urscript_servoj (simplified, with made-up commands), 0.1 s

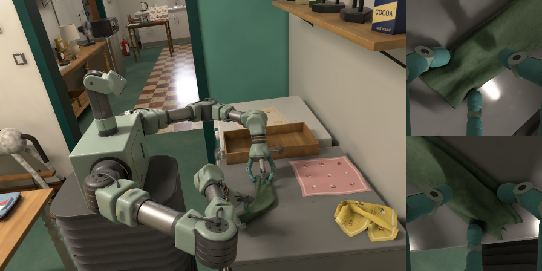R joints 86 39 -97 136 -150 89 42, 426 -86 876, 37 24 -90, -75 -50 -44, 54, tips 0 -34 146, 31 18 146, -30 17 147. L joints 78 36 -80 88 -108 87 -71, 543 111 875, -2 -43 -90, -6 -90 43, 58, tips 0 36 146, 32 -18 147, -32 -18 147. Torso joints 318. Base. Camera 376 -937 1652, -4 89 -46, 99 -2 -13
right: servoj([1.4961, 0.6740, -1.6972, 2.3717, -2.6246, 1.5620, 0.7345])
right: rq_move(159)
right: set_thumb([0.000, -0.034, 0.146])
right: set_index([0.031, 0.018, 0.146])
right: set_middle([-0.030, 0.017, 0.147])
left: servoj([1.3631, 0.6370, -1.3965, 1.5417, -1.8786, 1.5270, -1.2372])
left: rq_move(151)
left: set_thumb([0.000, 0.036, 0.146])
left: set_index([0.032, -0.018, 0.147])
left: set_middle([-0.032, -0.018, 0.147])
set_torso([0.318])
set_base([0.000, 0.000, 0.0000])

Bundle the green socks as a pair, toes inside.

right: servoj([1.4867, 0.6752, -1.7029, 2.3727, -2.6385, 1.5603, 0.7379])
right: rq_move(174)
right: set_thumb([0.000, -0.029, 0.146])
right: set_index([0.027, 0.016, 0.146])
right: set_middle([-0.026, 0.015, 0.147])
left: servoj([1.3547, 0.6406, -1.3973, 1.5425, -1.8798, 1.5194, -1.2392])
left: rq_move(167)
left: set_thumb([0.000, 0.031, 0.146])
left: set_index([0.028, -0.016, 0.147])
left: set_middle([-0.027, -0.016, 0.147])
